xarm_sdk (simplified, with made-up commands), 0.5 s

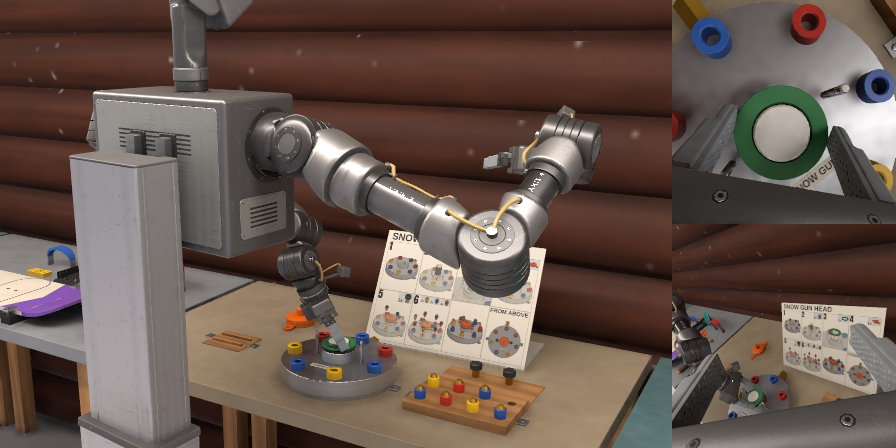R 434 -473 535, 60 76 -23, 76 -64 -14, 110. L 420 -52 94, 33 -29 -90, -66 -75 0, 79. Base. Camera -961 -1136 788, 76 60 -23, 62 -79 -1
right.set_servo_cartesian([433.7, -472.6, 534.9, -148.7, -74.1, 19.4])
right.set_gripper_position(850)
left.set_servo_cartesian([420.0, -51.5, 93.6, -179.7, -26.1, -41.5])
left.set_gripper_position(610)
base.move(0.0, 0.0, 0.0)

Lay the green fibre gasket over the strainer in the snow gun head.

right.set_servo_cartesian([433.6, -472.6, 535.0, -148.7, -74.1, 19.5])
left.set_servo_cartesian([420.2, -51.8, 81.8, -179.7, -26.1, -41.5])
left.set_gripper_position(569)
